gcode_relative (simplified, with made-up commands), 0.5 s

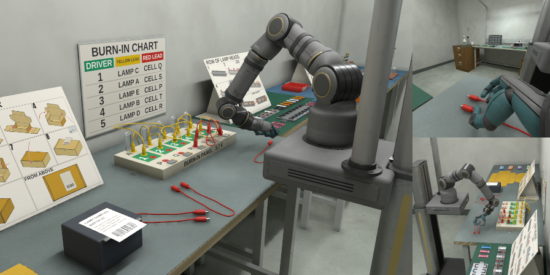R 343 -222 42, 6 -70 -71, -99 -13 4, 12, tips 14 22 90, 14 57 91, 5 37 63. Base. Camera -213 1069 499, 51 -80 -32, -84 -54 2

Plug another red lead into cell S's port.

G91 G1 X4.0 Y-15.7 Z-10.5 A0.0 B0.0 C0.3 S12.2
